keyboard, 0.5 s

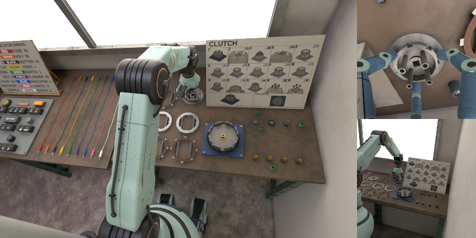R -72 786 568, 0 100 0, -61 0 79, 75, tips 0 -45 146, 40 23 146, -40 22 146. Base. Camera 810, -16 87 47, 98 18 0

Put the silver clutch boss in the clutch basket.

> d3 r73 s40 x15
